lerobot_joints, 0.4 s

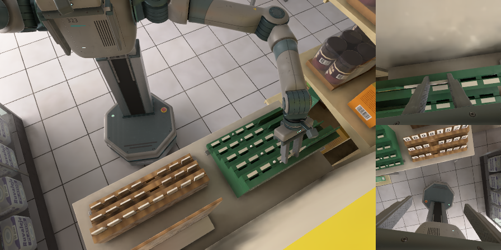R joints 133 10 -80 101 -44 96 -82, 359 53 643, 0 0 -100, 0 -100 0, 128. L joints 73 77 -72 86 73 -68 32, 644 671 282, 41 15 -90, 35 -94 0, 43. Torso joints 828. Base. Camera 867 236 1150, -42 7 -90, 14 99 1
{"right_j1.pos": 133.4, "right_j2.pos": 10.0, "right_j3.pos": -79.7, "right_j4.pos": 101.0, "right_j5.pos": -44.3, "right_j6.pos": 96.5, "right_j7.pos": -82.2, "right_grip.pos": 100, "left_j1.pos": 73.1, "left_j2.pos": 76.7, "left_j3.pos": -72.5, "left_j4.pos": 86.3, "left_j5.pos": 72.6, "left_j6.pos": -68.3, "left_j7.pos": 32.2, "left_grip.pos": 33, "t1.pos": 827.8, "forward.pos": 0.0, "left.pos": 0.0, "turn_left.pos": 0.0}

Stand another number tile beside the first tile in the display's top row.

{"right_j1.pos": 133.4, "right_j2.pos": 10.0, "right_j3.pos": -79.7, "right_j4.pos": 101.0, "right_j5.pos": -44.3, "right_j6.pos": 96.4, "right_j7.pos": -82.2, "right_grip.pos": 100, "left_j1.pos": 71.5, "left_j2.pos": 76.6, "left_j3.pos": -72.9, "left_j4.pos": 86.3, "left_j5.pos": 72.1, "left_j6.pos": -66.3, "left_j7.pos": 32.7, "left_grip.pos": 26, "t1.pos": 827.8, "forward.pos": 0.0, "left.pos": -0.1, "turn_left.pos": 0.0}
